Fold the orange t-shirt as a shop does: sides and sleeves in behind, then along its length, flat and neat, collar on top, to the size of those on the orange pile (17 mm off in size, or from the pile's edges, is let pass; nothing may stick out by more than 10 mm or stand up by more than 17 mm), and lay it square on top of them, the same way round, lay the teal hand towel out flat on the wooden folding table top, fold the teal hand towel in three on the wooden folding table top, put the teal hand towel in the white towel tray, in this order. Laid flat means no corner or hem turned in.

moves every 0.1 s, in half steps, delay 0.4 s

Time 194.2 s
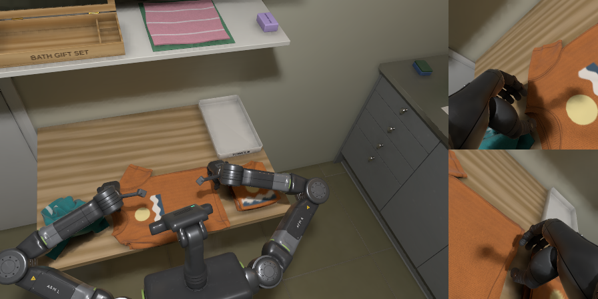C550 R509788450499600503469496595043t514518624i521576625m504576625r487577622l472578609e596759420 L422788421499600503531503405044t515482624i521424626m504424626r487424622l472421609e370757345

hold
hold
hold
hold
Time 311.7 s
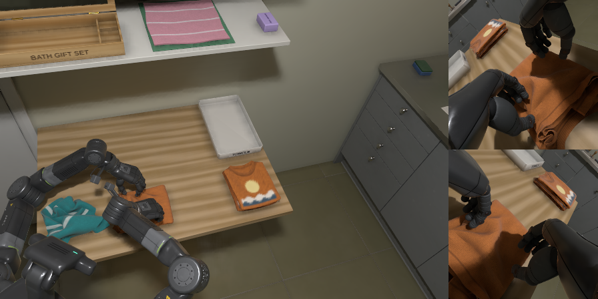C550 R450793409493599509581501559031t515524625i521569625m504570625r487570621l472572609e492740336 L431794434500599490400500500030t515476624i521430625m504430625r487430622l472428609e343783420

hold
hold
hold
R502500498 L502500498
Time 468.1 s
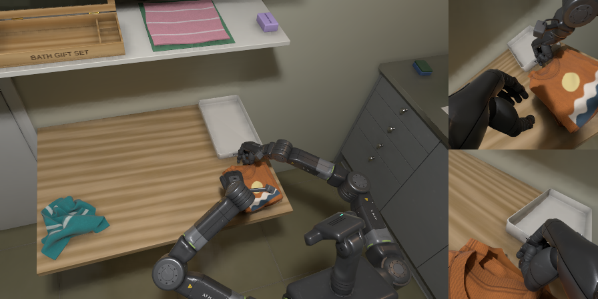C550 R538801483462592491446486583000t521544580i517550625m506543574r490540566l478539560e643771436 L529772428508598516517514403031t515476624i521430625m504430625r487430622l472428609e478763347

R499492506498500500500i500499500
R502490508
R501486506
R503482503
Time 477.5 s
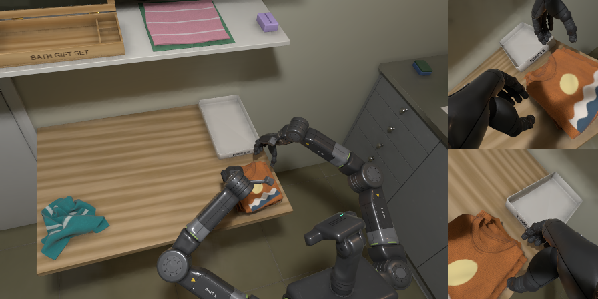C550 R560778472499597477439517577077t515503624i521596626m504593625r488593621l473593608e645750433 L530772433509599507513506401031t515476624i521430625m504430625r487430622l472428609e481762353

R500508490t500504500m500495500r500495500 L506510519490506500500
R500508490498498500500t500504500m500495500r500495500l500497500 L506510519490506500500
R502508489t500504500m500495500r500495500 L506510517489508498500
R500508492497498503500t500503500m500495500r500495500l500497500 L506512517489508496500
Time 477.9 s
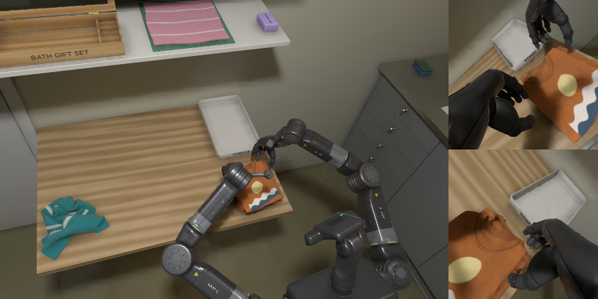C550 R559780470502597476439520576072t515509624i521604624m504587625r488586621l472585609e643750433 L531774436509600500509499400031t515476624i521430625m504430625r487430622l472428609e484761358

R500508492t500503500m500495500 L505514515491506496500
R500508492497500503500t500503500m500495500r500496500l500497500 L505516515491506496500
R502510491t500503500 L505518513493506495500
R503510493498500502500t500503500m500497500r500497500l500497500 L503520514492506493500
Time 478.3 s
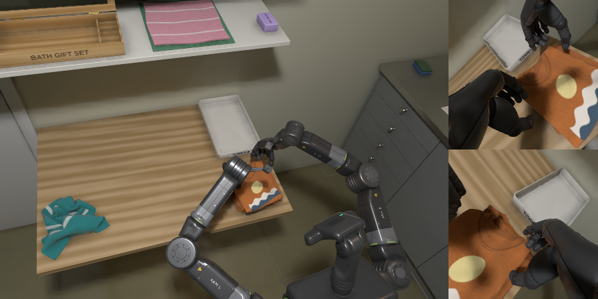C550 R559782468503597476438521576063t515514624i521604624m504580625r488579621l472580609e643751433 L532776440509599491504491400031t515476624i521430625m504430625r487430622l472428609e487760362

R503508493498500502500t500503500 L504520511492506493500
R501508494t500503500m500498500r500498500l500497500 L504520511493506495500
R503506493498498500500t500503500 L504518507495504495500
R503506493498498500500t500503500m500498500r500498500l500498500 L504520507495504495500
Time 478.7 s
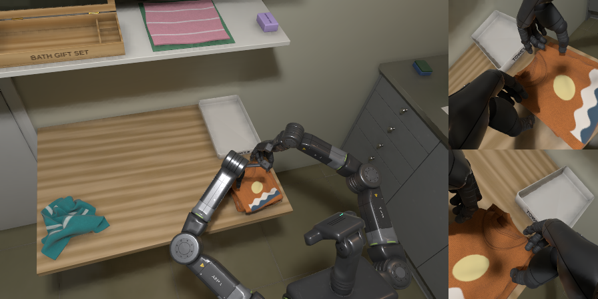C550 R558784467502596474438522575056t515518624i521604624m504574625r488574621l472577609e644753434 L533780443512598485499485401031t515476624i521430625m504430625r487430622l472428609e490762365

R503506493t500499500i500496501m500499500r500509500l500509500 L503518505
R501506496498500502500t501506499i499491502m500498499r500509500l500509500 L503514505497504497500
Rt500501500i500495501m500499500r500497500l500497500 L502506502498502498500
Rt500501500i500493500r500495500l500495500
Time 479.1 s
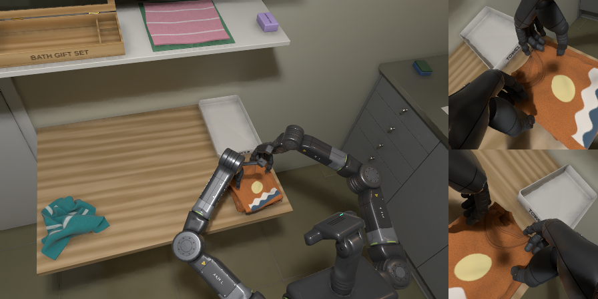C550 R558786466501596473438522575052t515521624i521604624m504571625r488572621l472574609e645754434 L533784446515597479495480402031t515476624i521430625m504430625r487430622l472428609e491764368

Ri500491499r500495500l500495500
Ri500490499m500501500r500497500l501497500
Ri500489500
R502498498i500487500 L500498500
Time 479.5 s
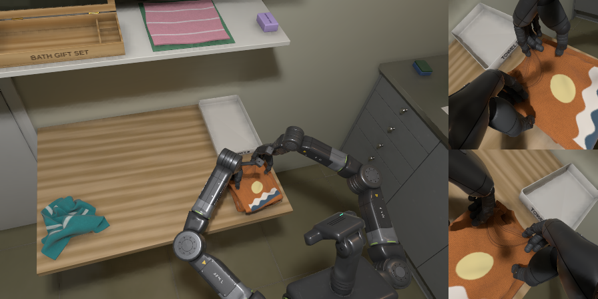C550 R559787465501596472437522574045t515524624i521598626m504570625r488579621l472581609e646755435 L534787447517596477492478403031t515476624i521430625m504430625r487430622l472428609e492766369

Ri500487500
Rt500499500
R502500498t501512497i500497499m500496499 L502500498
R502504498t500500501i500499500m500499500 L502504498
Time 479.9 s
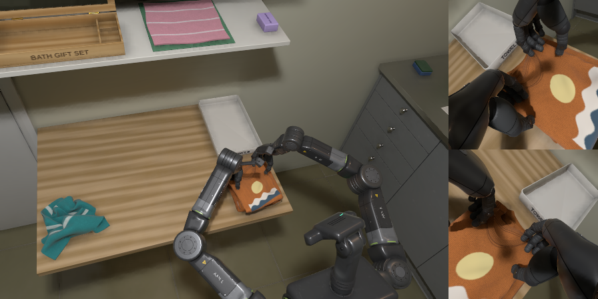C550 R559787465500596472437522574039t515524624i521585625m504570625r488571621l473573609e646755435 L534787447517596476492477403031t515476624i521430625m504430625r487430622l472428609e492766369

R502506498t500501500i500498500 L502506498
R502506500t500507499i500493500m500498500 L502506498
R502504500t500497500i500497500m500501500 L502504498
R502506498 L502504498
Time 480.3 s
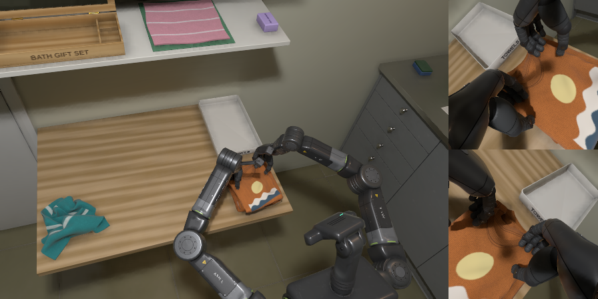C550 R558787465500596472437522574031t515526624i521573625m504570625r488570621l473572609e646755435 L534787447517596476492477403031t515476624i521430625m504430625r487430622l472428609e492766369

R502506498 L502506500
R502506498 L502506500
R502506498 L502506498
R502506498 L502506498
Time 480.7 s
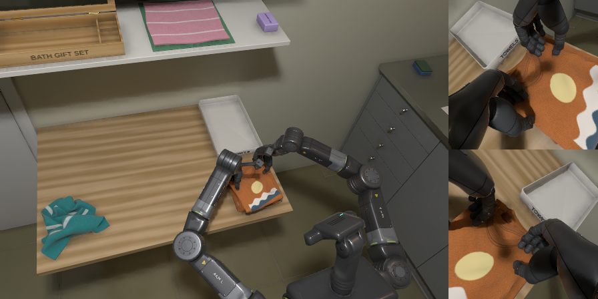C550 R558789465500596472437522574022t516531623i521568625m504568625r488570621l473572609e647756435 L534789447517596476492477403031t515476624i521430625m504430625r487430622l472428609e491767369

R502506498 L502506498
R502506498 L502506498
R502506498 L502506498
R502506498 L502506500
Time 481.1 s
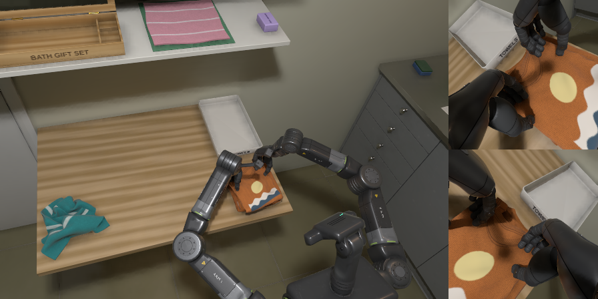C550 R558790465500596472437522574031t515524624i521569625m504570625r488570621l473572609e647757435 L534790447517596476492478403031t515476624i521430625m504430625r487430622l472428609e491768369

R502506498 L502506500m500500501
R502506498 L502506500
R502498498 L502498498
Ri500501500m500501501
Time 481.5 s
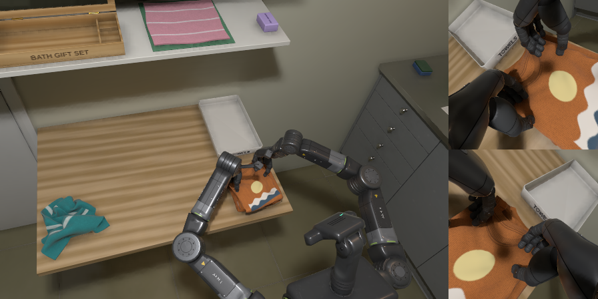C550 R558792465500596472437522574031t515524624i521569625m504570625r488570621l473572609e647758435 L534792447517596477492478403031t515476624i521430625m504430625r487430622l472428609e491769369

Li501499501
Ri500501501r499501501 Li501499501m500499500
R502498498
Li500498500m500498500
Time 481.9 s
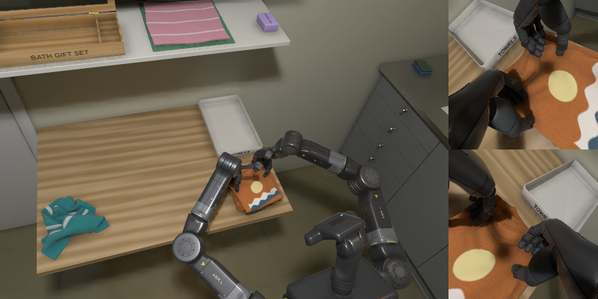C550 R558793465500596472437522574031t515524624i521569625m504569625r488570621l473572609e647758435 L534793447517596477492478403030t515476624i521431625m504431625r487430622l472428609e491769369

Rr500501500 L502498500
R502500500498500500500
L501498504
R502500500 L501498506
R504498499 L502498508
R504500501i500501499 L502500508m499499501
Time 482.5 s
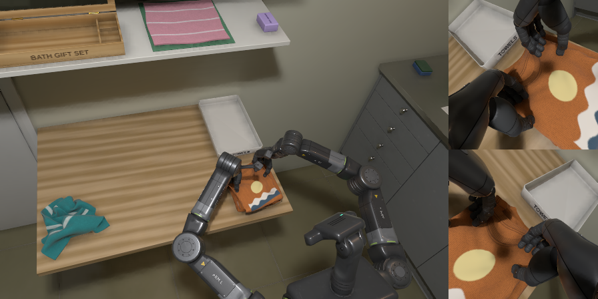C550 R558792465500596472437522574031t515524624i521570626m504570625r487570622l473572609e647758435 L533792447517596477492478403031t515476624i521430625m504430625r487430622l472428609e491769369

L500500508
R505500503 L500500510
L500498510
R505500503 L500498510
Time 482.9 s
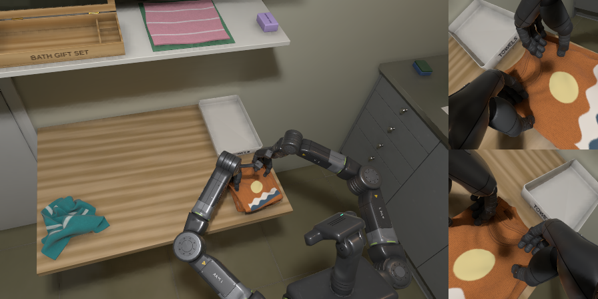C550 R559792465500596471437522574031t515524624i521570626m504570625r487570622l473572609e647758435 L534792448517596476492477403031t515476624i521430625m504430625r487430622l472428609e492769369

R505500503i500500501 L500498510m500497500
R505498503 L501500512
R505498503r500501500 L501500512
R505500503m500502501 L502500510i499498500m501497501
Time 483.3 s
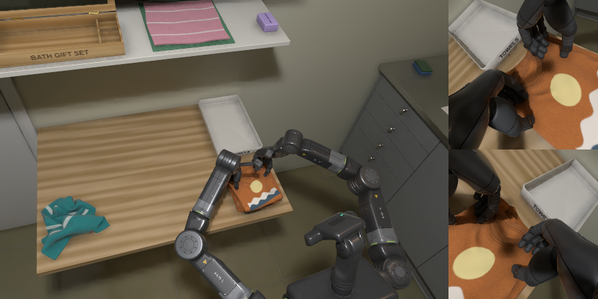C550 R559792466500596471437522574031t515524624i521570625m504570625r487570622l473572609e647758435 L533792450517596476492478403031t515476624i521430625m503431625r487430622l472428609e493769371

R505500503 L502498510
L500498508
R505498503i500500499 L500498508
L501500506
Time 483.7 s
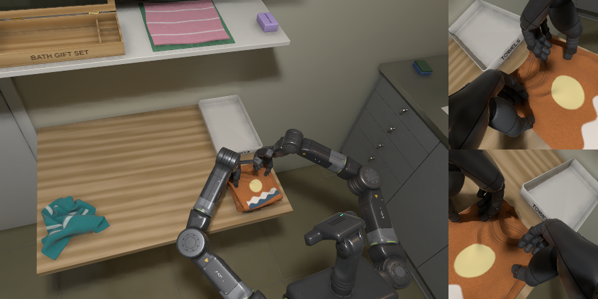C550 R559792466500596471437522574031t515524624i521570626m504569625r487570622l473572609e647758435 L533792452517596476492477403031t515476624i521430625m504430625r487430622l472428609e494769372

L501500506i501499501
Rm499502500
Li501500500m499498501
R502500500
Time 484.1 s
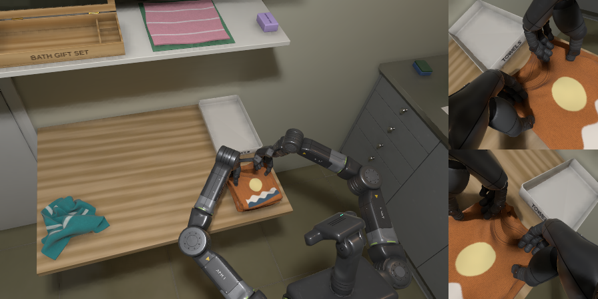C550 R560792467500596471437522574031t515524624i521570625m504570626r488570621l473572609e648758435 L533792454517596476492477403032t515476624i520429625m505430625r487430622l472428609e496768373

hold
Rt500502500m501500500r500496500l500496500
Rt500507499i500498500m500498500r500495500 L502498500
Rt501510498i500497499m500497499
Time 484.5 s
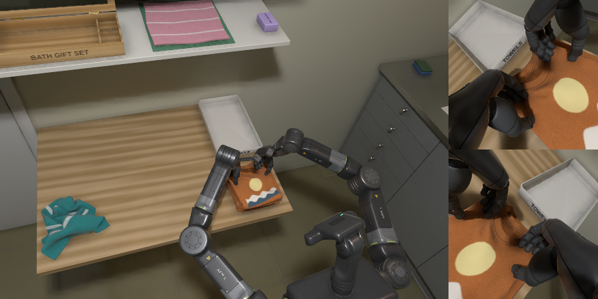C550 R560792467500596471437522574031t515524624i521570625m504570625r488571621l473572609e648758435 L533792455517596477492478403031t515476624i521430625m504430625r487430622l472428609e496768374

Rt500507499i500497500l500498500
Rt500502500m500499500r500498500l500498500 Li499500500
Rt500498501i500500501r500498500l500498500
Rt500497501r500497500l500497500
R502498500m500499501 L502500502
